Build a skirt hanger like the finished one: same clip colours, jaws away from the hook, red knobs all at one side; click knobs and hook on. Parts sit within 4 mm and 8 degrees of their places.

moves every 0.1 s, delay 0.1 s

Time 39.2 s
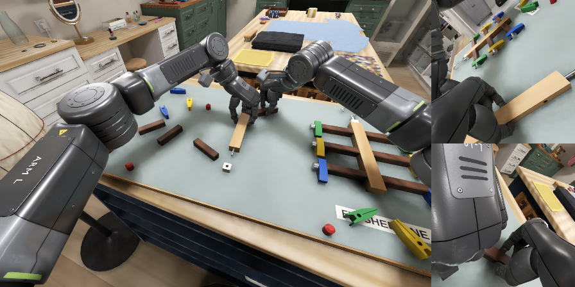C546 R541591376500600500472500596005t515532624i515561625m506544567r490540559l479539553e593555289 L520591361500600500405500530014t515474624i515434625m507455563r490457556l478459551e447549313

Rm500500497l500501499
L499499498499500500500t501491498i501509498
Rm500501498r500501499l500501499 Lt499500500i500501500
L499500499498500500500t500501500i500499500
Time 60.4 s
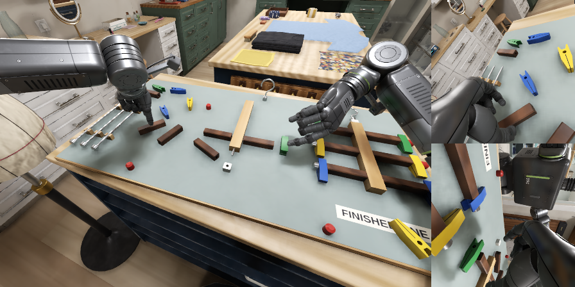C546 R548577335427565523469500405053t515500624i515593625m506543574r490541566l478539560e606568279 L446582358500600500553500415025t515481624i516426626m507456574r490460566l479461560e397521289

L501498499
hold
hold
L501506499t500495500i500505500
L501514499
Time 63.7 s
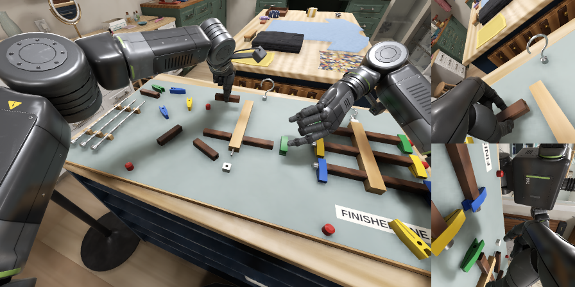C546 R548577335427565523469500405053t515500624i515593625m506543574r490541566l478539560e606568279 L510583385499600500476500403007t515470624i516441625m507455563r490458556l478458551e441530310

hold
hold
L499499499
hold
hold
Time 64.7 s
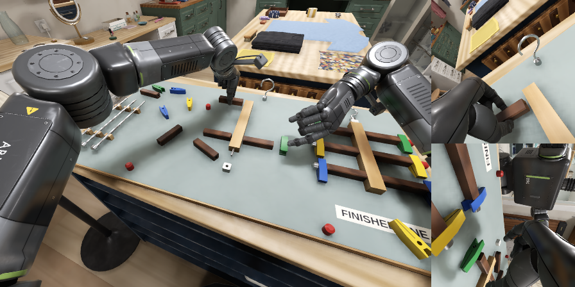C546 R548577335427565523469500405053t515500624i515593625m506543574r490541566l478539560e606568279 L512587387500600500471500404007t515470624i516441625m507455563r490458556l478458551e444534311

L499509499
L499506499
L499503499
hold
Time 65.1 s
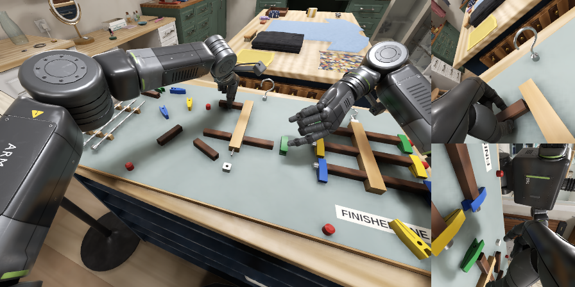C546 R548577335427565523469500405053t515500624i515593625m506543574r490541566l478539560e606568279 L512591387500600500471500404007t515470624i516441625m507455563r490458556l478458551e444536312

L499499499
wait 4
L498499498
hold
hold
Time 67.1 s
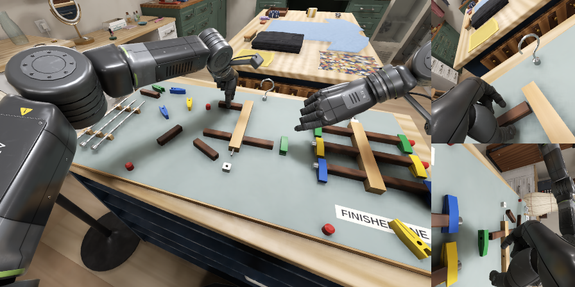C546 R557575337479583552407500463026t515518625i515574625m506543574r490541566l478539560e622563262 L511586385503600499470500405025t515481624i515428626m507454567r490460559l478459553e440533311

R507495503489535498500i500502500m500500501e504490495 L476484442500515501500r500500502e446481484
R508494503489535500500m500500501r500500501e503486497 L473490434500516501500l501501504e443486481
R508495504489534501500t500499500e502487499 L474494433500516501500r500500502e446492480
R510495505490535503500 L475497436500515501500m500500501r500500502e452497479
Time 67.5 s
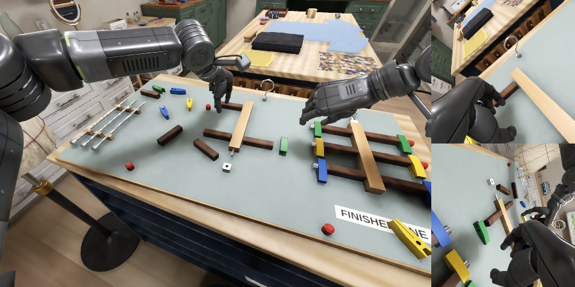C546 R562574339503590544400500508023t515520624i515573625m506543575r490540566l479539560e624559260 L503579366502600500453500412025t515481624i515425626m506457573r490460563l479461558e421526305

R510495505490535504500 L477500439499515501500r500500502e457500479
R510495505491535505500 L479504448499513501500r500500502e465504482
R510495505491535506500 L483506456499512501500e473505485
R511496504492535507500 L488509469499509501500
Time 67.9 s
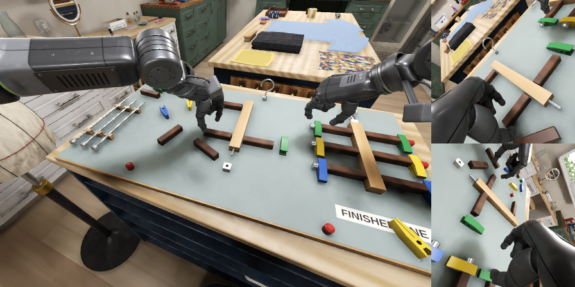C546 R567572341515595526415499552024t515520624i515574625m506543575r490540566l479539560e624554260 L494578343501600500437500423025t515481624i515425626m506457574r490460565l479461559e404525297

R513495504492535508500 L492510479499507500500
R513496504493534508500 L496508489500504500500
R513495505495534509500
R513495504496534509500
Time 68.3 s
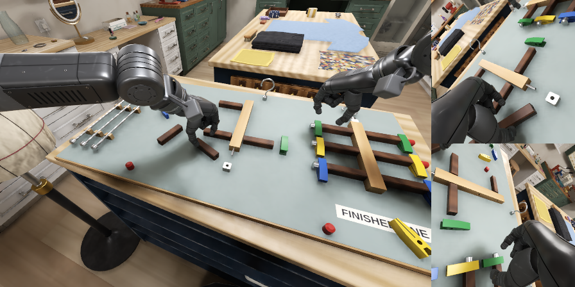C546 R571571342514599509447500585024t515520624i515574625m506543575r490540566l479539560e624551261 L491582334500600500429500429025t515481624i515425626m506457574r490460566l479461559e397528294

R514495503497532509500
R512496502498526508500
R510497502500519506500e501496498
R505497501500511503500
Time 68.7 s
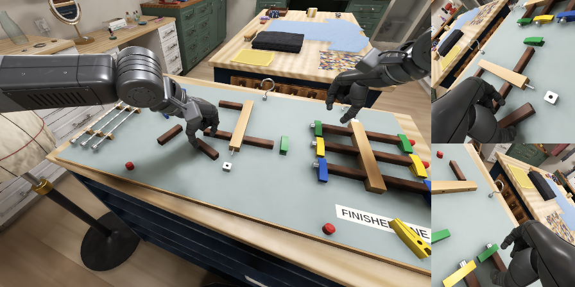C546 R576570343503600500486500599024t515520624i515574625m506543575r490540566l479539560e623550261 L491582333500600500429500429025t515481624i515425626m506457574r490460566l479461559e397528294

R502498500
hold
hold
hold
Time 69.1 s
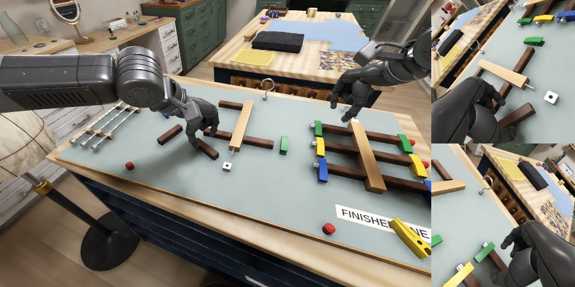C546 R578569344501600500496500600024t515520624i515574625m506543575r490540566l479539560e624549261 L491582333500600500429500429025t515481624i515425626m506457574r490460566l479461559e397528294

L500505499t500497500i500505500
L500512499500499500500t500495500i500507500
L500518499t500495500i500507500
L500517499t500495500i500508499
L499514499t500496500i501508500
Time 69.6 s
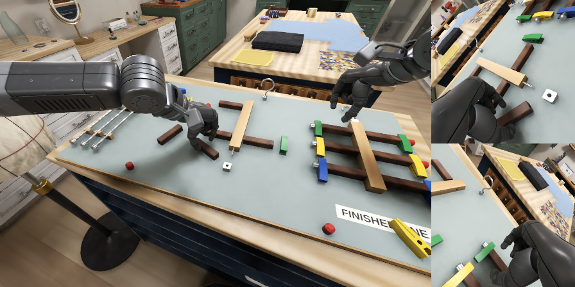C546 R578569344501600500496500600024t515520624i515574625m506543575r490540566l479539560e624549261 L491586334500600500430500429018t515477624i515431626m506457574r490460566l479461559e398529295

L499509499t500496500i501507500
L499504499t500495500i501506500
Lt500495500i501507500
Lt500499500i500504500
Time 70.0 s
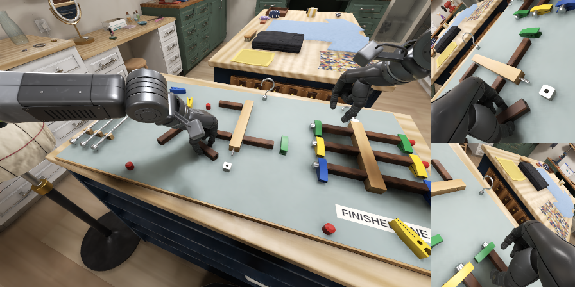C546 R578569344501600500496500600024t515520624i515574625m506543575r490540566l479539560e624549261 L491591333500600500430500429010t515473625i516439626m506457574r490460566l479461559e398532295

Lt500494498i500508497m500500499r500500499
Lt501487496i502514494m500500497r500500497l500500498
Lt502481494i503517493
Lm500500497r500500497l501500497
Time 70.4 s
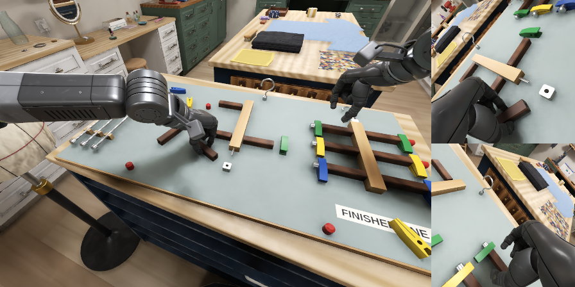C546 R578569344501600500496500600024t515520624i515574625m506543575r490540566l479539560e624549261 L491591333500600500430500429008t515472624i516442625m506457573r490460565l479461559e398532296

L500494499t502481495m500500497r500500497
L500486499i503517494m500500497l501499497e501493498
L505479503500498500500m500500497r500500497e507487500
L515476508500494500500
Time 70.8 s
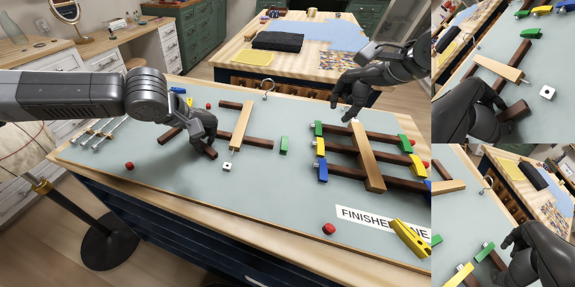C546 R578569344501600500496500600024t515520624i515574625m506543575r490540566l479539560e624549261 L491589333500600500430500429007t515471624i516442626m506456569r491460561l480461556e398531295

L530478516500490500500i502518493m500500497r499500497l500500498
L544483524501487500500
L553489530501485500500m500500497r500499498l500500498e562485523
L556494532500485500500e569489521
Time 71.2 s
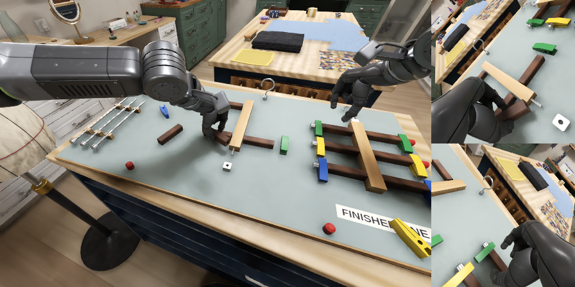C546 R578569344501600500496500600024t515520624i515574625m506543575r490540566l479539560e624549261 L501581339500600500438500421007t515471624i517441626m506456566r490460558l479460553e409524300

L554497531501485500500m500499498r500499499l500499499
L550501528501486500500
L543503525501487499500m500499498r499499499l500499499
L536505521501489499500
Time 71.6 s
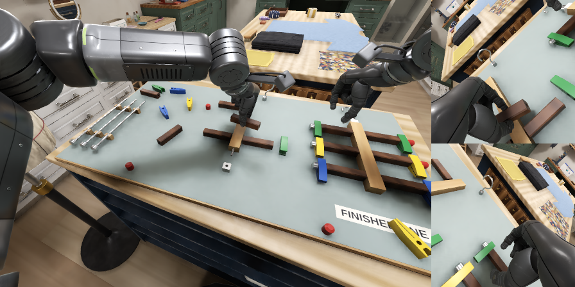C546 R578570344501600500496500600024t515520624i515574625m506543575r490540566l479539560e623549261 L522580351499600500455499411007t515471624i517441626m506455564r490459557l479459552e435522307

L526508516501491499500
L518510511501493500500r500498499l500499499
L509508506501495500500
L503504502
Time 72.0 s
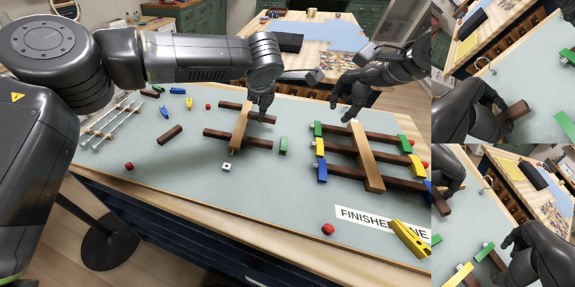C546 R577570344501600500496500600024t515520624i515574625m506543575r490540566l479539560e623549261 L534583358500600500467500406007t515471624i517441626m506455562r490458556l478459551e450526308

hold
hold
hold
hold
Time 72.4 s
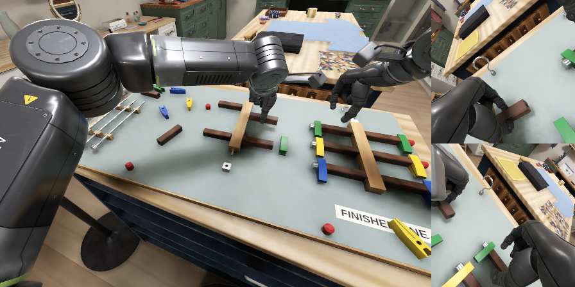C546 R577569344501600500496500600024t515520624i515574625m506543575r490540566l479539560e623549261 L535585359500600500469500405007t515471624i517441626m506455562r490457556l478458550e452526309

L499501499500498500500
L498504498500497500500e504499500
L498508498e504501500
L498510498t503483495e500504501
L498511499e501506502
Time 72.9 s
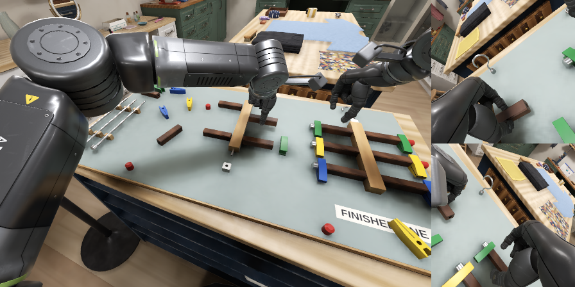C546 R577570344501600500496500600024t515520624i515574625m506543575r490540566l479539560e623549261 L535586359500600500471500404007t515471624i517441626m506455562r490457556l478458550e452526308

L499510499
L499506499
L499503499
hold
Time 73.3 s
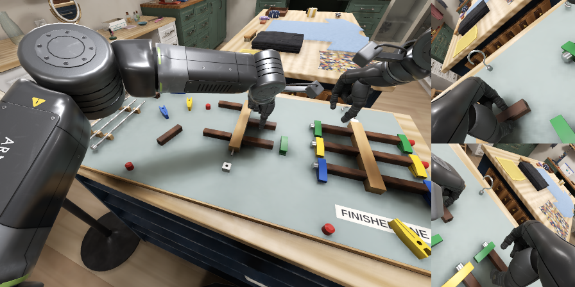C546 R577569344501600500496500600024t515520624i515574625m506543575r490540566l479539560e623549261 L535590359500600500471500404007t516471624i517441626m506455562r490457556l478458550e453528309

hold
L499499499
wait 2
L499499499499500499500t502491498i501509497
L499499499499500498500t501500500i500501500
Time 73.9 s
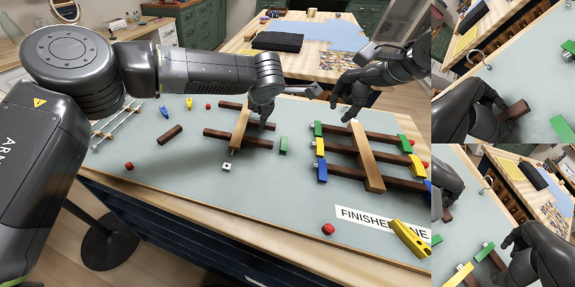C546 R577569344501600500496500600024t515520624i515574625m506543575r490540566l479539560e623549261 L535591359500600500471500404008t516471624i517441626m506455562r490457556l478458550e453528309

Lt500501500i500499500
L498499499500500498500t500501500i500498500
L498499499500500498500t500502500i500498500
L498497499t500502500i500497500
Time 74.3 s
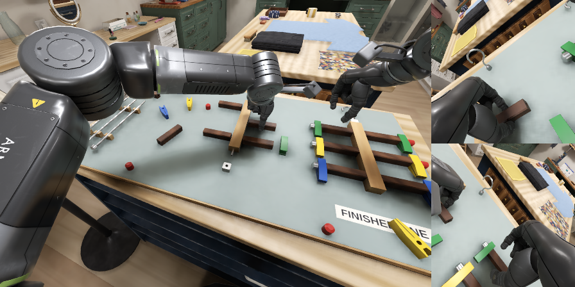C546 R577569344501600500496500600024t515520624i515574625m506543575r490540566l479539560e623549261 L534591359502600499471500404011t516473625i517439626m506455562r490457556l478458550e452529309

L499490499500500499500t500508499i499490499m500501504r500502504l500502503
L498481500t500509499i499488499l500501503
L489474505500498500500t500505500m500501509r500502507l501502506
L478472512500496500500t499501500i499496500m500501507r500500504l501501503
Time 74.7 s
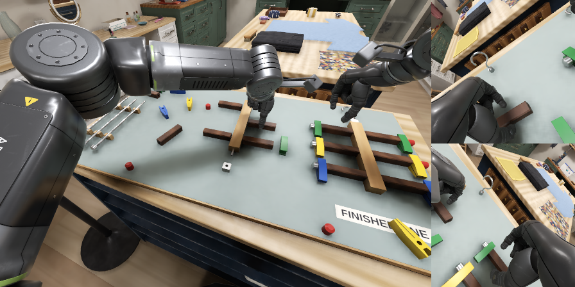C546 R577569344501600500496500600024t515520624i515574625m506543575r490540566l479539560e623549261 L534587359503600499471500404023t516480624i516429625m506456566r490459559l478459553e450528309

L462477522500494500500m500500506r500500504e480491498
L451483529500493501500m500500503r500500502l500500502e473495498
L444491533500492501500r500500502l500500503e470500499
L444494533500492501500m500500501r500500502l500500502e473504500
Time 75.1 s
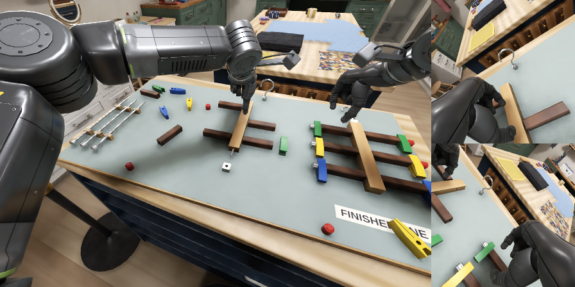C546 R577570344501600500496500600024t515520624i515574625m506543575r490540566l479539560e623549261 L520579368503600500479500402024t515480624i515427625m506457573r490459564l478460557e443524308

L447497531500492501500l500500502e476504499
L451500528500493501500r500501501e480506500
L459502524501494501500r500501501e485507501
L466505520501495501500e489507501
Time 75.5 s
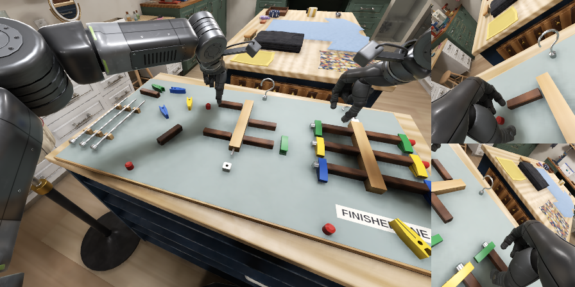C546 R578569344501600500496500600024t515520624i515574625m506543575r490540566l479539560e624549261 L500578380502600499489500401023t515480624i515427625m506457574r490459566l478461559e433526308

L475510513500496501500m500500501
L484510508500497501500
L492506504
hold
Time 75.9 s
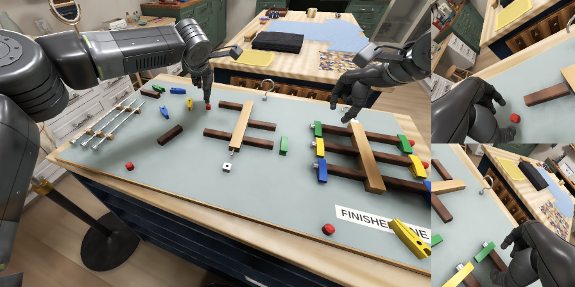C546 R578570344501600500496500600024t515520624i515574625m506543575r490540566l479539560e624549261 L491582385500600500494500400023t515480624i515427625m506457574r490460566l478461559e429528308

L499499499
hold
hold
L499506499t500496500i500505500
L500513498
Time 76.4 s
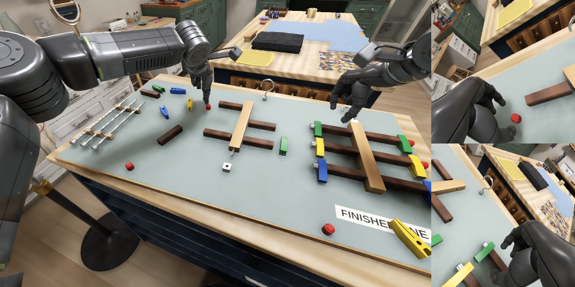C546 R578570344501600500496500600024t515520624i515574625m506543575r490540566l479539560e624549261 L491582386500600500494500400023t515480624i515427625m506457574r490460566l478461559e429529308

L499518498t500496500i500505500
L499517499t500496500i500506500
L499513499
L499509499t500497500i500506500
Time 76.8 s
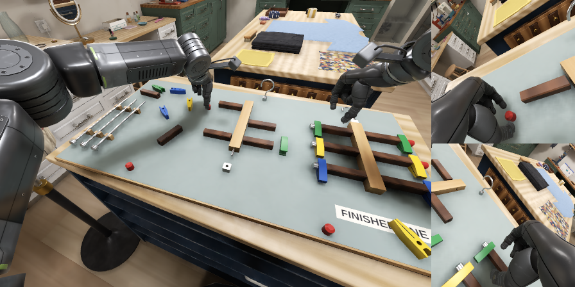C546 R578570344501600500496500600024t515520624i515574625m506543575r490540566l479539560e624549261 L491589386500600500494500400015t515475624i515433626m506457574r490460566l478461559e429531309

L499504499t500497500i500506500
L499501499t500497500i500506500
Lt500496500i501506500
Lt500496500i501506500
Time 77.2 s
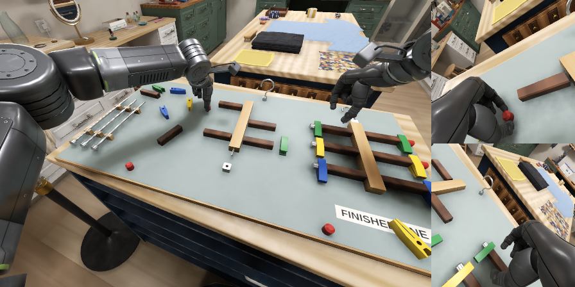C546 R578570344501600500496500600024t515520624i515574625m506543575r490540566l479539560e624549261 L491591386500600500494500400008t515472624i515440626m506457574r490460566l478461559e429533309

Lt500498500i501504499
Lt501492498i502510496m500500498r500500498l501500499
Lt501485495i502515493m500500497r500500497l501500497
L499494499t502482494i503516493m500500497
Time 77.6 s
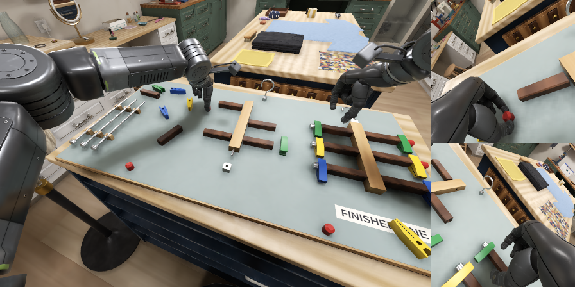C546 R578570344501600500496500600024t515520624i515574625m506543575r490540566l479539560e624549261 L491591386500600500494500400006t515471625i517443625m506457573r490460565l479461559e429533309

L499485499t502481494m500500497r500500497
L504478492500501500500t502484496i502513496m500500497r500500497l501500498e502486496
L512476479500503500500t502490498i500508498m500500497l501499498e500483495
L522479463500505500500t503493498i499507498m500500497r500500497l500499498e498482493
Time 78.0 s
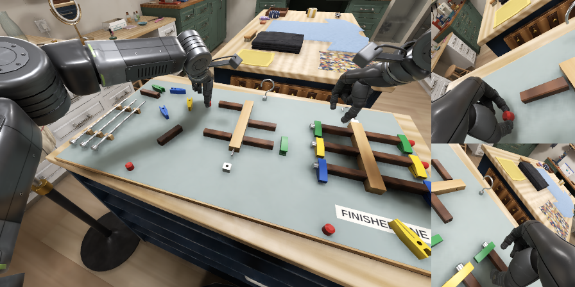C546 R578570344501600500496500600024t515520624i515574625m506543575r490540566l479539560e624549260 L492586384500600500493500400005t514470624i517443626m506457570r490460561l479460556e429530309

L529484451500505500500m500500497l500500498e499484494
L534491443500506500500t502493498m500500497r500499497l500500498e502484494
L536493441500506500500t501490498i502510497m500500497l500500498e508484495
L536497441499506500500t501488497i502511496l500499498e513486496
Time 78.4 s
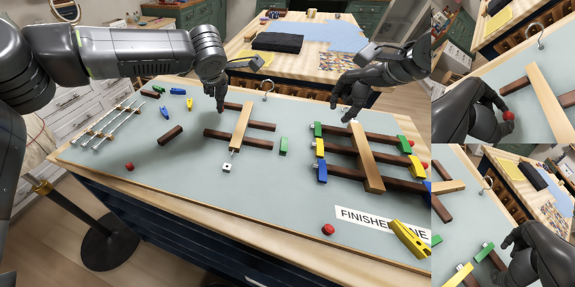C546 R578570344501600500496500600024t515520624i515574625m506543575r490540566l479539560e624549261 L504581366500600501486501401006t516471624i516442626m506456566r490460558l479460553e428523306

L536498441499506500500t501487496i502513495m500499498r499499498e518487497
L536499442499506500500t501485496i502514495m500499498l500499499e519488497
L535500441499506500500t502483495i503515494r500499499e524488497
L534502443500506500500t502482495i503516494m500499499r500498499e527490497
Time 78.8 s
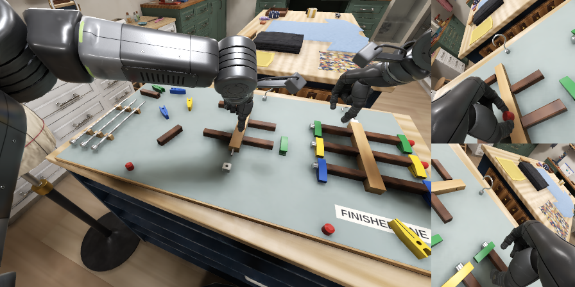C546 R578570344501600500496500600024t515520624i515574625m506543575r490540566l479539560e623549261 L518580343500600500478500402006t516470624i516443625m506455563r490459556l478459551e434517304

L532505446500506500500e530492497
L527511455500505500500t501486496i501514495
L519517468499504500500t501488496i501513495
L510522481499503500500t501489497i501511496
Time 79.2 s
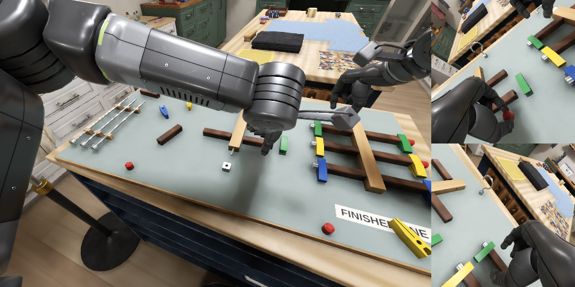C546 R577569344500600500496500600024t515520624i515574625m506543575r490540566l479539560e623549261 L530583324500600501471501404006t516470624i516443626m506455563r490457556l478458551e444514303

L503522491t501493498i501508497
L500516498i501507498
L499508499
hold
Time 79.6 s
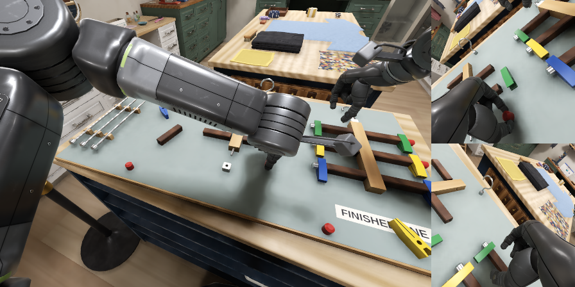C546 R577569344501600500496500600024t515520624i515574625m506543575r490540566l479539560e623549261 L532591321499600500469500405007t515471624i516442626m507455563r490457556l478458551e449517305

hold
hold
hold
hold
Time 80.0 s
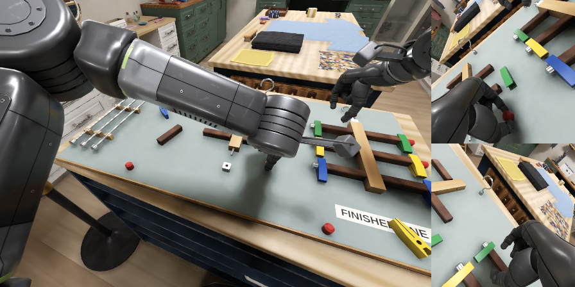C546 R577569344501600500496500600024t515520624i515574625m506543575r490540566l479539560e623549261 L532591321500600500469500405007t515470624i516442626m507455563r490457556l478458551e449518305

L499499500
hold
L499499500
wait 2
L499499499500500499500t501496499i501504499
L498499499500500498500t499500500i500501500
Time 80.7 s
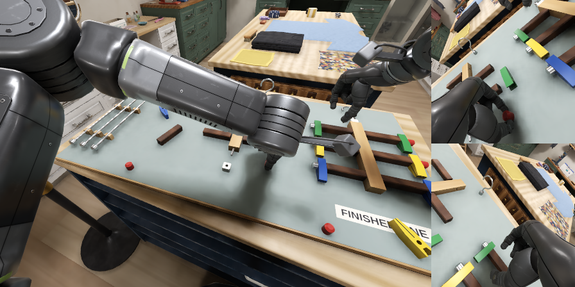C546 R577569344501600500496500600024t515520624i515574625m506543575r490540566l479539560e623549261 L532591321500600500469500405007t515470624i516442626m507455563r490457556l478458551e449518305

Lt500501500i500499500
L498499499500500498500t500502500i500498500
L499499499499500498500t500502500
L499497500t500503500i499497500
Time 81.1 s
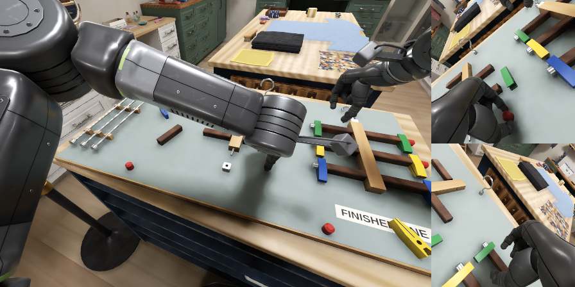C546 R577569344501600500496500600024t515520624i515574625m506543575r490540566l479539560e623549261 L532591321502600500469500405010t515472624i516441626m507455563r490457556l478458551e447518306

L499489500t500508500i499489499m500502503r500502504l500501501
L498481500500501500500t500506500m500501504r500501503l501502505e496490495
L495477504501505502500t500502500m500501507r500502507l500501504e493488494
L490479511503510505500t500498500l500501503
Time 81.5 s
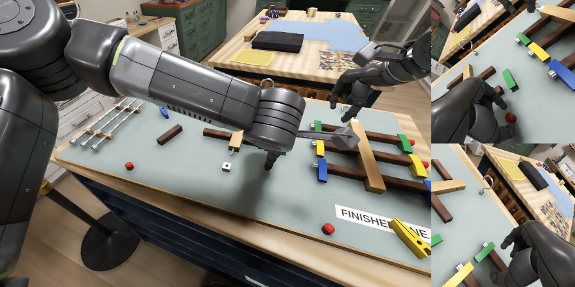C546 R577569344501600500496500600024t515520624i515574625m506543575r490540566l479539560e623549261 L532588321503600498469499405019t515478624i515432625m507456565r490458559l478460553e446517305

L479483526505516509500m500500506r500500504l500500502
L468488540506521511500m500500502r500500502
L461491550507524512500i500501500m500500502r500500502l501500502
L458493552508524512500m500500502e464508499
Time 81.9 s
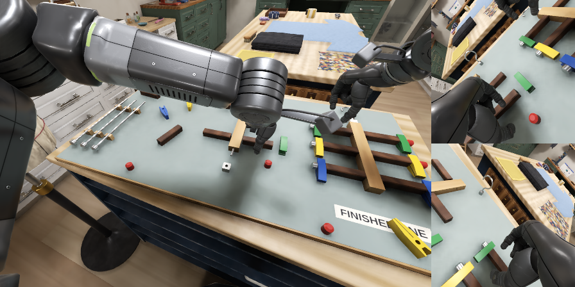C546 R577570344500600500496500600024t515520624i515574625m506543575r490540566l479539560e623549261 L525582330493600504452500412019t515477624i515429625m507456572r490459564l478460557e438516304

L458494551510524511500r500500502l500500502
L458494550511523510500
L457496551511523509500
L456497552511522509500
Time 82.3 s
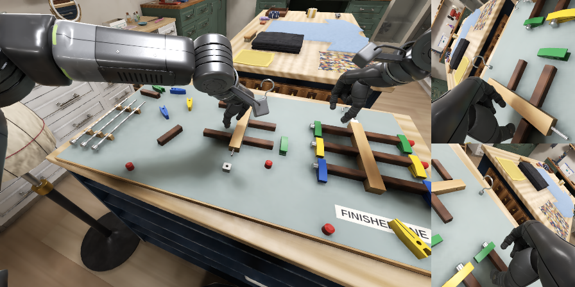C546 R578570344501600500496500600024t515520624i515574625m506543575r490540566l479539560e623549261 L509579351482596520427500432019t515477624i515430625m507456573r490459566l478460559e424520303

L456498552512522508500r500501500l501501501e473519498
L456498551513522507500e476519498
L456499550513522505500e477523499
L456499550513523504500
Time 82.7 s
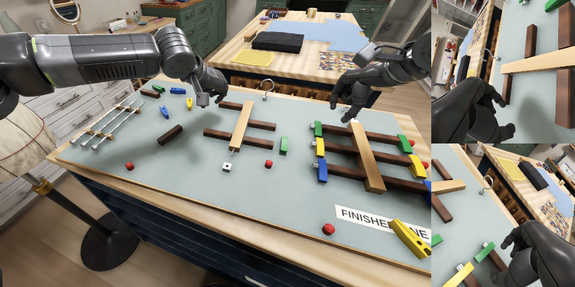C546 R578570344501600500496500600024t515520624i515574625m506543575r490540566l479539560e624549261 L492578372481590539410500456019t515477624i515430625m507456574r490460566l479461560e413527302

L456500551514523504500
L457501550514522503500
L459503547514521502500e500544509
L461503544514521502500
